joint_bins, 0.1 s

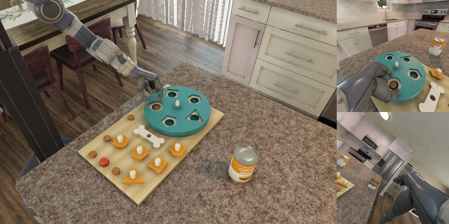R joints -55 19 48 134 4 -69 -16, 484 -101 238, 65 17 -74, 72 19 67, 96, tips 15 -12 123, 21 106 124, 4 106 125, -13 107 122, -28 104 102. L joints 90 34 -86 117 1 -80 95, 476 382 77, 55 -15 -82, -26 -97 0, 18, tips 16 -23 124, 15 -70 125, 6 -43 71, -9 -40 61, -21 -40 55. Torso joints 601. Base. Camera 1063 -6 720, -55 43 -71, 62 79 0

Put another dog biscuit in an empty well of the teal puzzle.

128 128 128 128 128 128 128 255 128 128 128 128 128 128 128 128 128 128 128 128 128 128 128 127 122 119 135 118 120 133 50 128 128 128 128 128 128 128 128 127 128 128 129 129 128 129 128 128 128 128
